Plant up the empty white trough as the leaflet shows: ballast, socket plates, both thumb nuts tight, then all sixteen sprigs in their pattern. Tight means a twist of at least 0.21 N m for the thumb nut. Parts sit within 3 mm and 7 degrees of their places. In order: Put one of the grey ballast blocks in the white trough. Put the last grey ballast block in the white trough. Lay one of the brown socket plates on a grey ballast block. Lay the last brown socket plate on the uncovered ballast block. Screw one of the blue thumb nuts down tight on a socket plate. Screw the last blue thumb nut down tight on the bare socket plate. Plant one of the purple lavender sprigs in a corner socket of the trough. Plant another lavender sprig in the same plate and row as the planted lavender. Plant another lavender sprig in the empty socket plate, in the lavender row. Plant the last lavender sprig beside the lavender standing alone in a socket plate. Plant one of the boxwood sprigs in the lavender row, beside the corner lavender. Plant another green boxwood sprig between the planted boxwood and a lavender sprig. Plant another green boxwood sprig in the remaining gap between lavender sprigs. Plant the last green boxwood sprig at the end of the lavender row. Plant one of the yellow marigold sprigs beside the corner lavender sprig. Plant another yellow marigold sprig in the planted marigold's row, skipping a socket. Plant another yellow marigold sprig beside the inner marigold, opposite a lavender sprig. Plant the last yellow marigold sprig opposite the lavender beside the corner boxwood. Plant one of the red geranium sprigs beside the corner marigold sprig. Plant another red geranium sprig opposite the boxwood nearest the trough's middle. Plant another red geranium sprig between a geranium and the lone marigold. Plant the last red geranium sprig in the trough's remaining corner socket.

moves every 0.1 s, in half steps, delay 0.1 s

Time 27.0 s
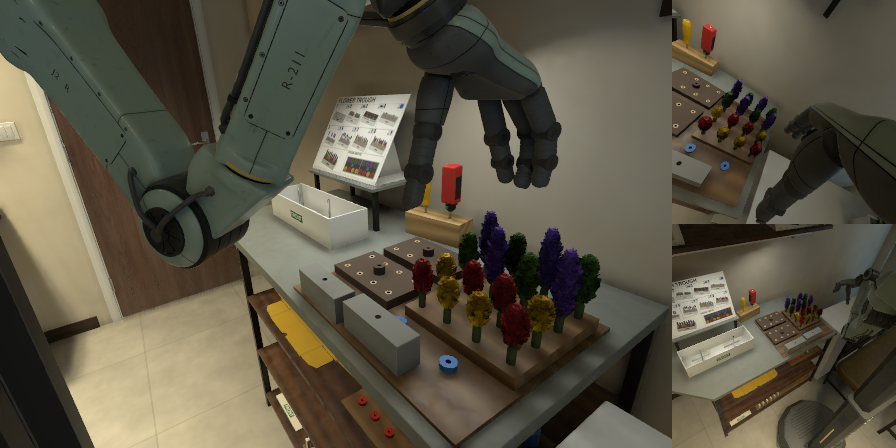C522 R535528341500600500591500542115t519487648i527625649m505626650r484626645e457534346

hold
Rm500498500
Ri497500500m500477498r500488501
Ri495500500m501448482r500451492
Ri493500499m502437455r502430465
Rm502455450r503442438
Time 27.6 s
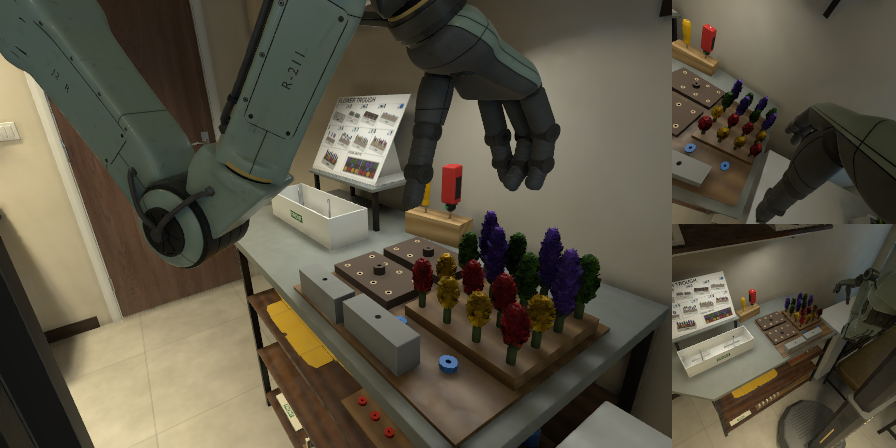C522 R535528341500600500591500542098t519487648i523624649m506584639r483590642e457534346

Rm502481466r503474446
Rm501496487
Rm500499493r500500492
Rm500500494
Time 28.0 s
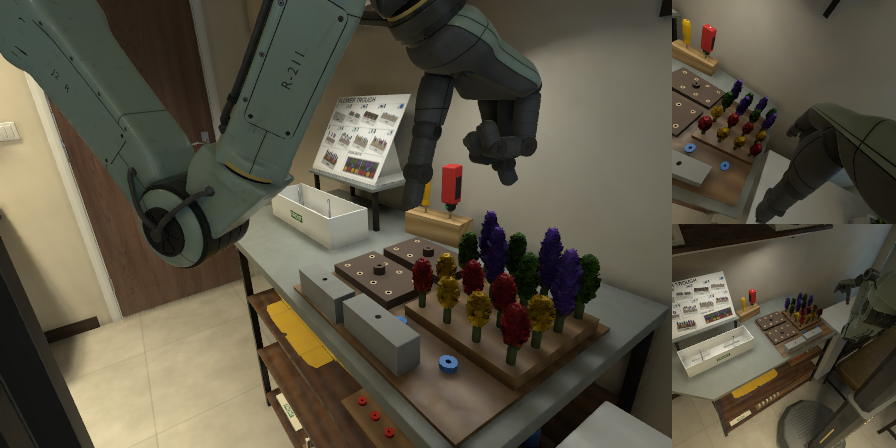C522 R535527341500600500591500542081t520487647i520621650m508553595r486548582e457534346

B500500501
B500500505
B500500511
B500500517
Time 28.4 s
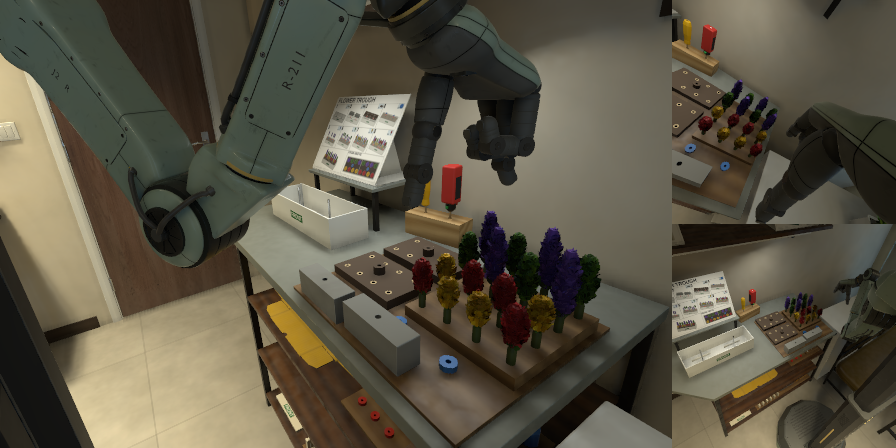C522 R535528343500600500590500543081t520487647i520621650m508553590r486548580e457534347

B500500521
R500500502 B500500526
B500500531
B500500536
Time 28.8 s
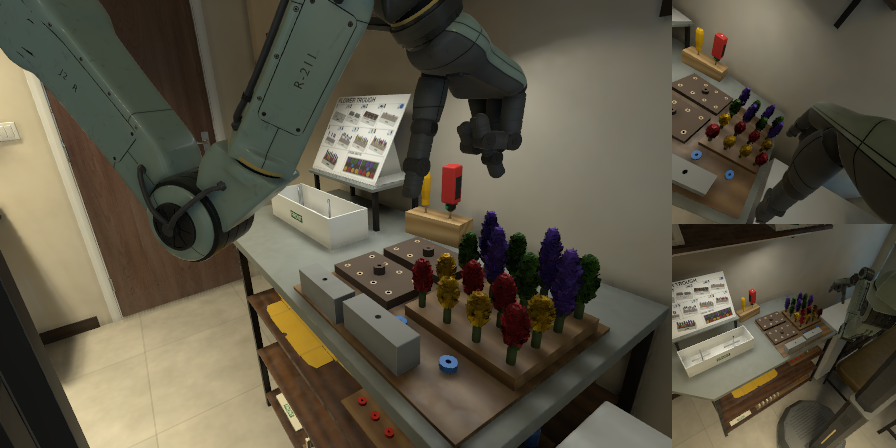C522 R536528351500600500588500548081t520487647i520621650m508553590r486548580e458534351

B500500540
R499500502 B500500544
B500500548
B500500552
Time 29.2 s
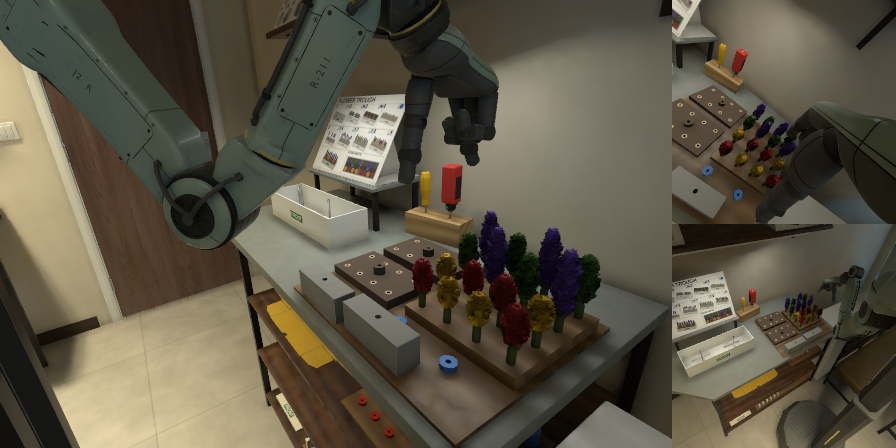C522 R536528373500600500580500560081t520487647i520621650m508553590r486548580e458534363

B500500555
B500500557
B500500560
B500500563
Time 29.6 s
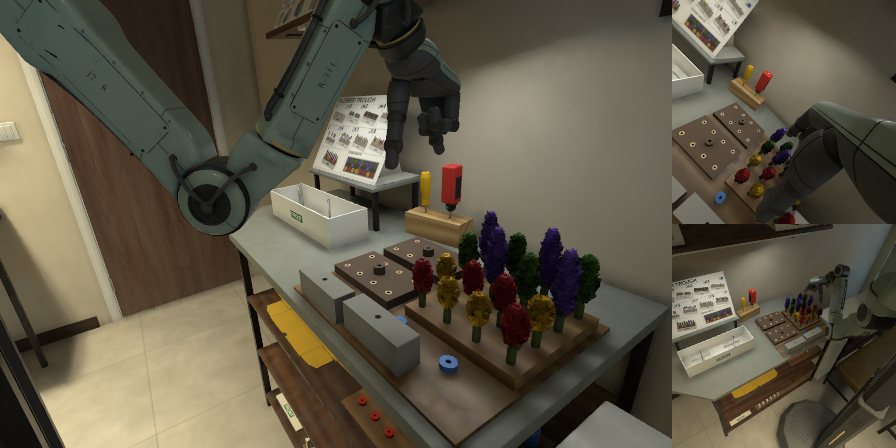C522 R531528399500600500568500573081t520487647i520621650m508553590r486548580e457534375

B500500565
R499498502 B500500566
B500500568
R500500500 B500500569
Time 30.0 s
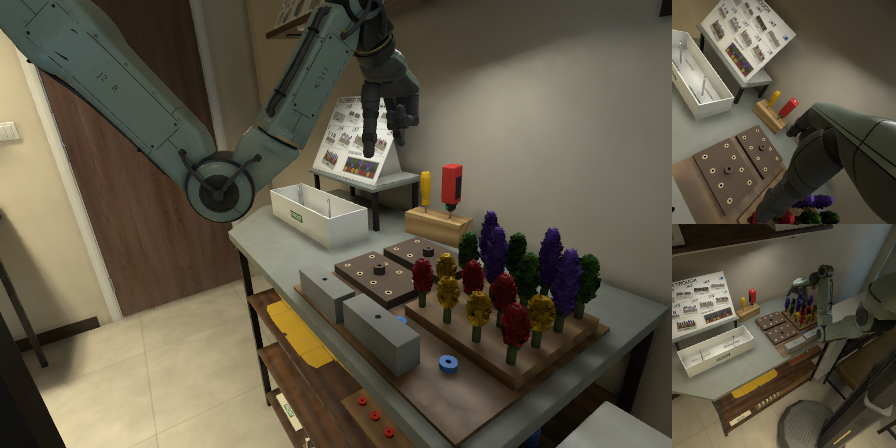C522 R520527427500600500552500585081t520487647i520621650m508553590r486548580e452534389

B500500569
B500500568
B500500568
B500500567
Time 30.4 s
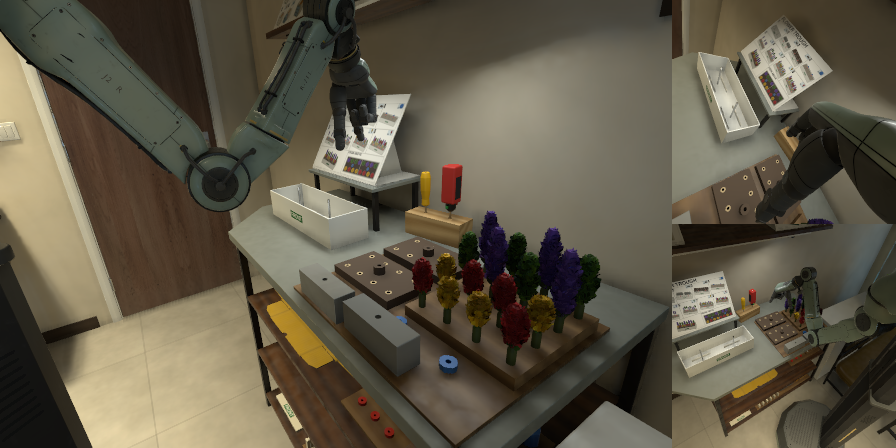C522 R503528454500600500533500595081t520487647i520621650m508553590r486548580e444534403

B500500566
B500500564
B500500562
B500500559
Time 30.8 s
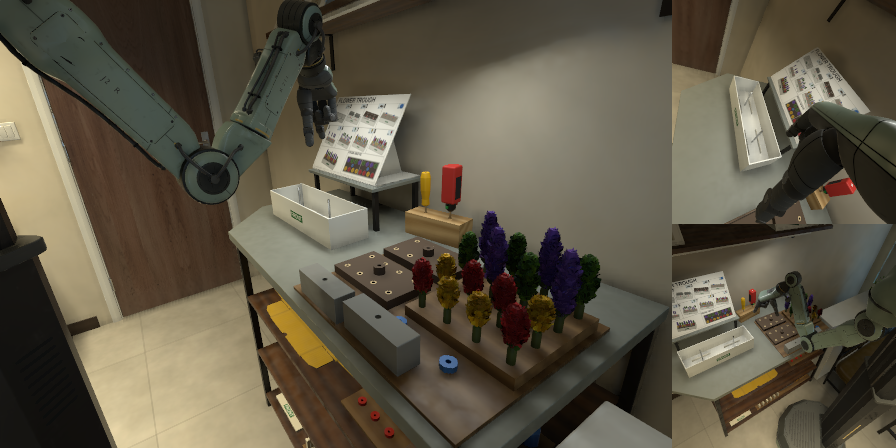C522 R481528476500600500513500599081t520487647i520621650m508553590r486548580e434534413

B500500557
B500500554
B500500551
B500500547
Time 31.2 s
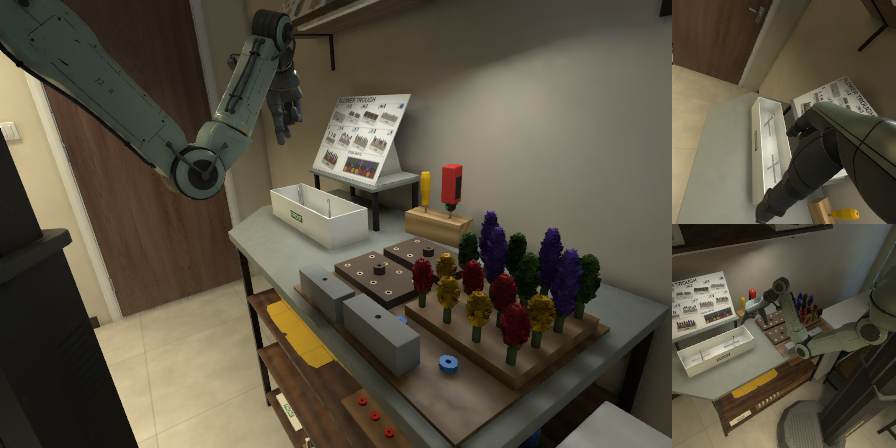C522 R459528490500600500495500600081t520487647i520621650m508553590r486548580e425534420

B500500543
B500500538
B500500534
R502500500 B500500529
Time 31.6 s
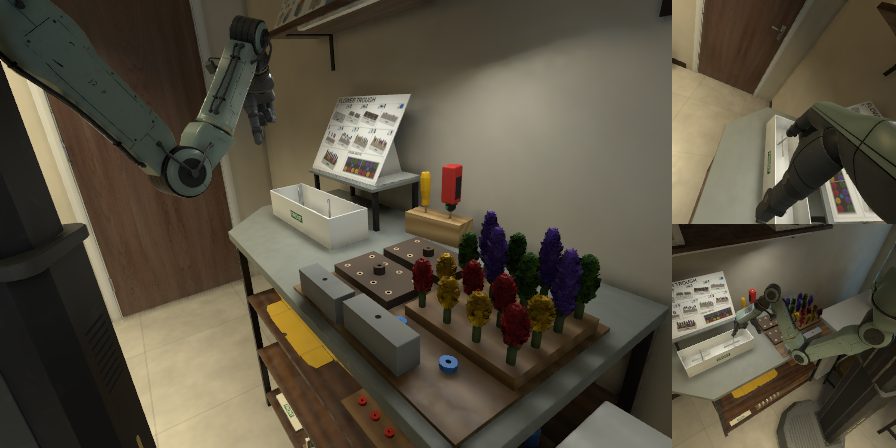C522 R442528498500600500482500598081t520487647i520621650m508553590r486548580e417534424

B500500525
B500500520
B500500514
R501498498 B500500509
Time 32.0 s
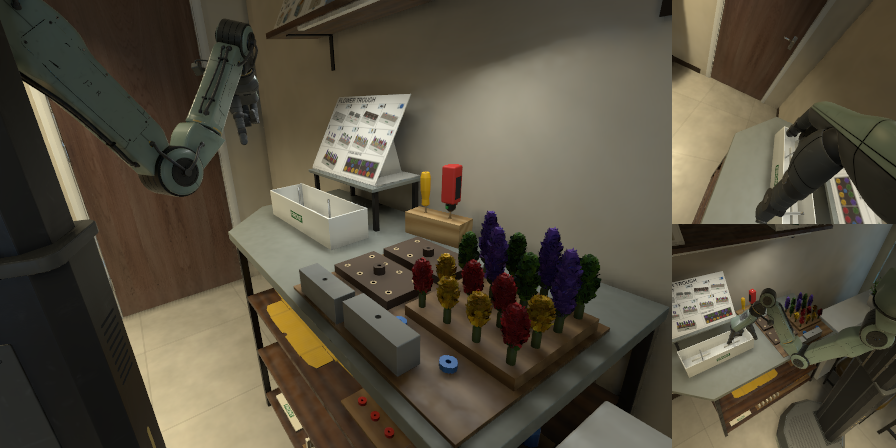C522 R432528502500600500475500597081t520487647i520621650m508553590r486548580e413534426

hold
R502500500 B501500497
B502500487
B504500475
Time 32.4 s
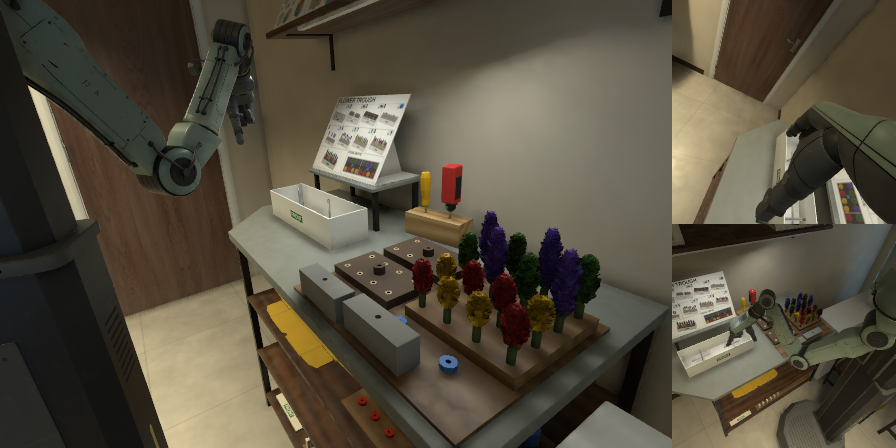C522 R432527502500600500475500597081t520487647i520621650m508553590r486548580e413534426

B506500465
R502500500 B507500457
R502500500 B508500450
R502500500 B509500444
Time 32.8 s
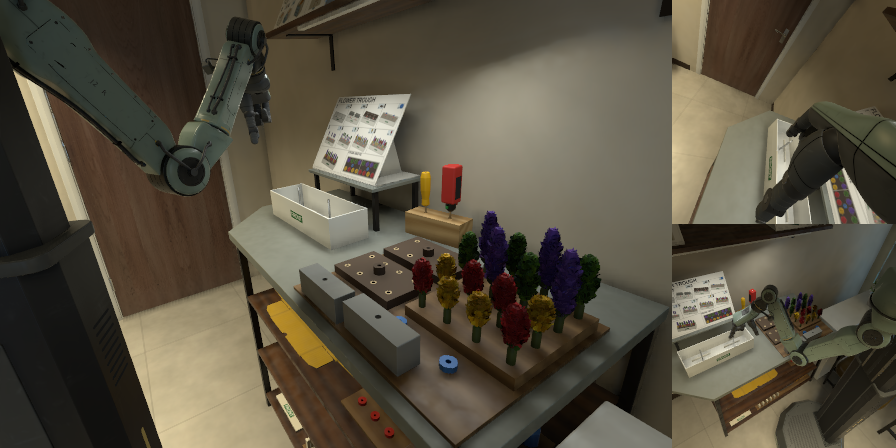C522 R447528499500600500486500599081t520487647i520621650m508553590r486548580e421534425

B510499440
B510499439
B510499440
B509499443
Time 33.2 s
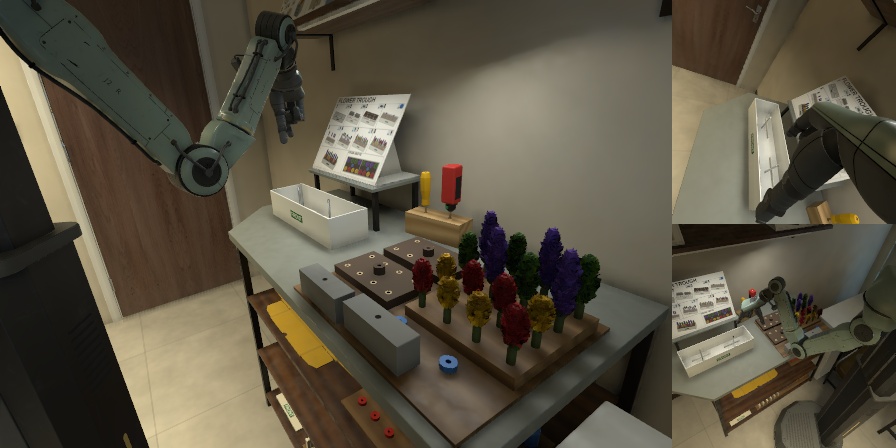C522 R472528490500600500505500600081t520487647i520621650m508553590r486548580e432534422

B509499446
B508500453
B507500460
B505500468
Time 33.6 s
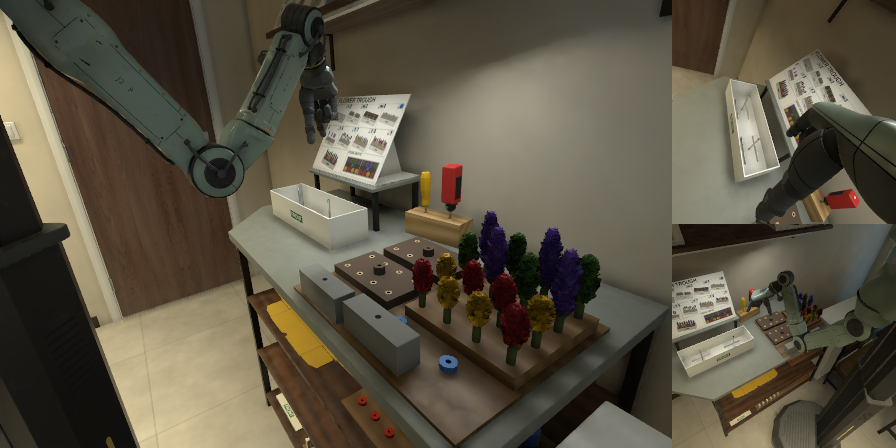C522 R490528478500600500521500598081t520487647i520621650m508553589r486548580e440534418

B503500478
B502500490
R496498501
hold
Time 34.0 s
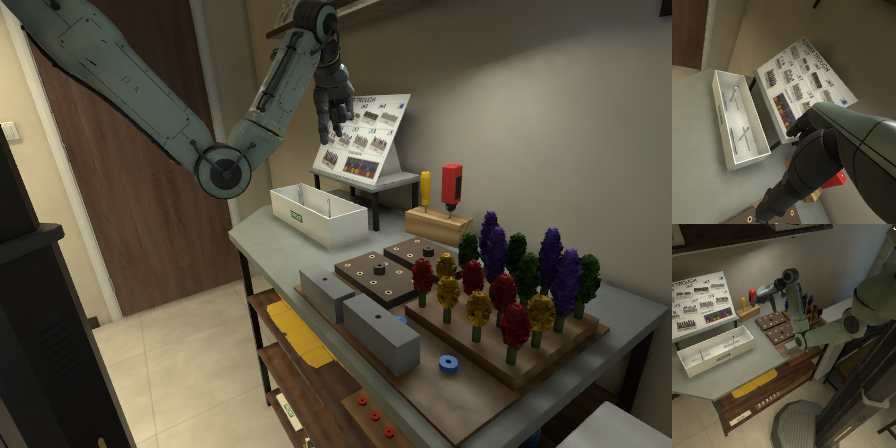C522 R497527473500600500526500597081t520487647i520621650m508553589r486548580e443534417

hold
hold
hold
hold
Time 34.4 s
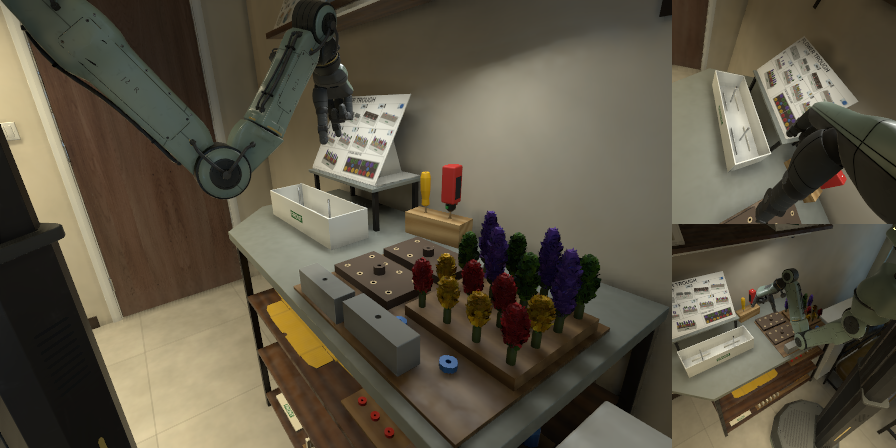C522 R496527474500600500526500597081t520487647i520621650m508553589r486548580e442534417

R500508500e500508500
R500520500e500520500
R500532500e500532500
R500542500e498540499
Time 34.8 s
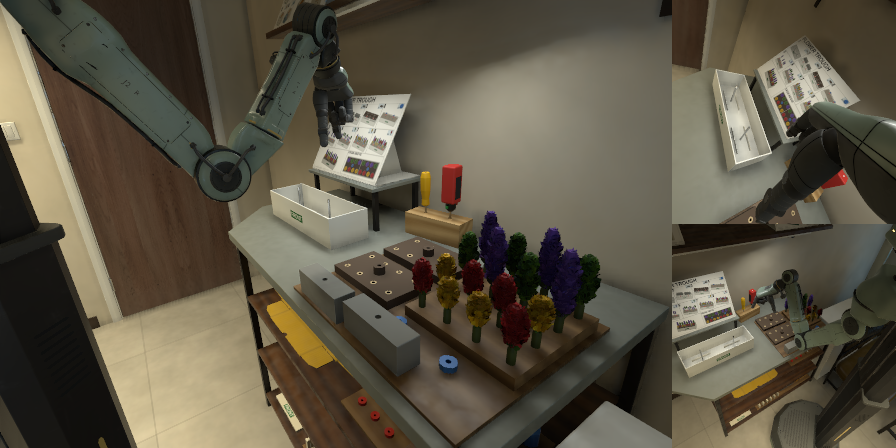C522 R496531474500600500526500597081t520487647i520621650m508553589r486548580e442538417

R500552500e493546497
R500546500e496544499
R498538500e500540500
R498538500e500538500
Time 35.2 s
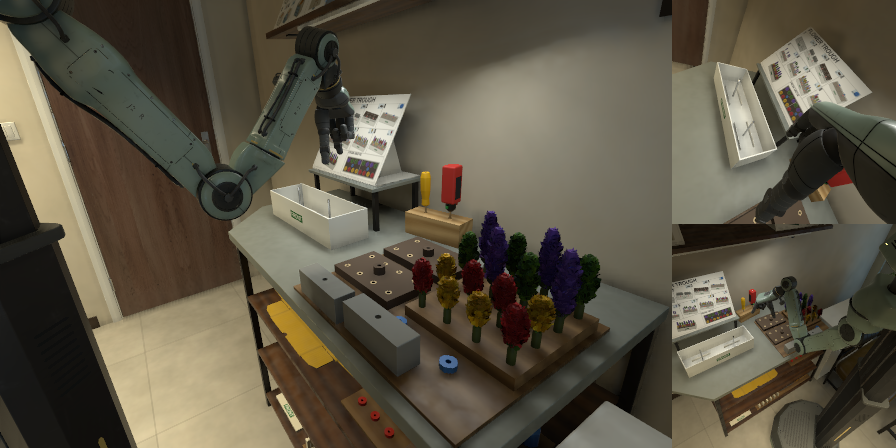C522 R496540474500600500526500597081t520487647i520621650m508553589r486548580e441546417

R500540500e500540500
R500540500e500540500
R500538500e500540500
R500538500e500538500
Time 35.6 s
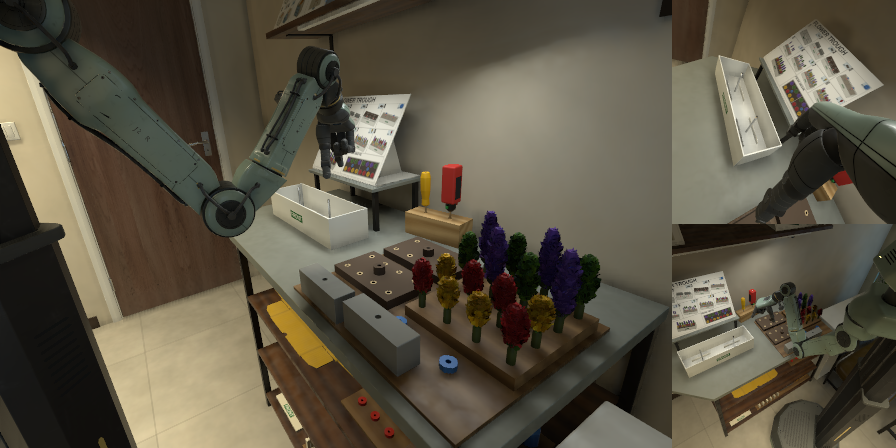C522 R496550474500600500526500597081t520487647i520621650m508553589r486548580e441557417

R500538500e500538500
R500538500e500540500
R500538500e500540500
R500538500e500538500
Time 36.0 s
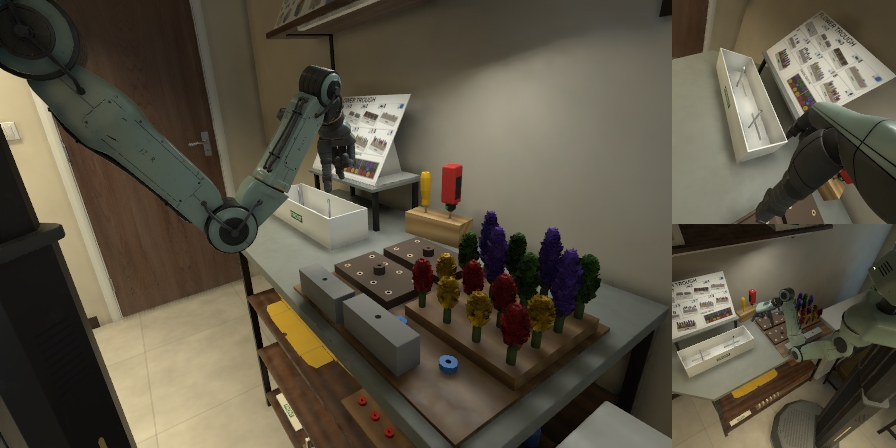C522 R496559474500600500526500597081t520487647i520621650m508553589r486548580e441566417

R500532500e502536501
R500522500e507530504
hold
hold
